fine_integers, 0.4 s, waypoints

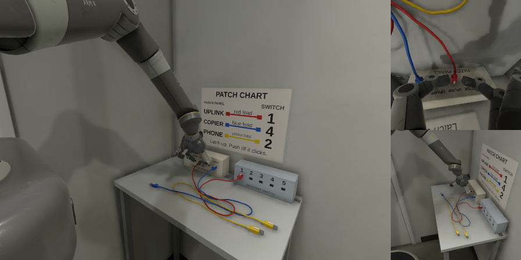R 756 275 66, 43 20 -88, -8 98 18, 23, tips 0 -24 158, 30 124 157, 0 22 160, -30 124 157. Camera 126 -241 421, 75 62 -23, 64 -76 1
75591,27491,6612,-567,26787,2658,2274,0,-2417,15838,3034,12440,15732,0,2187,16027,-3034,12435,15725

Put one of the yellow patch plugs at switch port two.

72764,25065,8395,1463,26122,1526,2417,0,-2443,15794,3034,12467,15733,0,2262,16026,-3034,12474,15746
